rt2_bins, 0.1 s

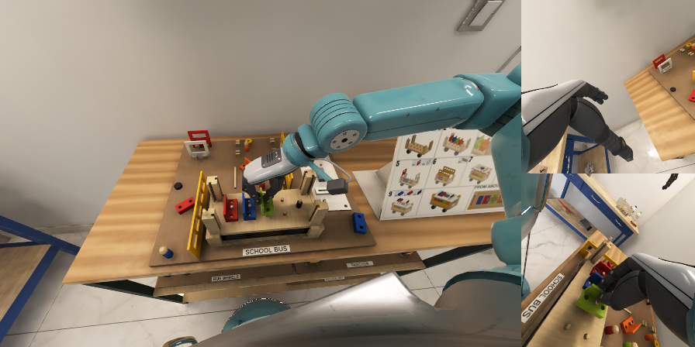R 360 -82 140, 2 6 -100, 29 95 6, 0, tips 15 36 124, 25 49 125, 7 52 125. L 403 367 392, 0 0 -100, -100 0 0, 96, tips 15 12 123, 21 -106 124, 4 -106 125. Base. Head -16 50. Camera 151 -22 484, 62 -18 -77, -28 -96 0

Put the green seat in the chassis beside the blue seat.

0 128 128 127 128 128 128 255 129 129 128 128 128 128 128 126 128 128 128 128 128 128 128 0 128 128 128 128 128 128 128 128 128 128 128 128 128 128
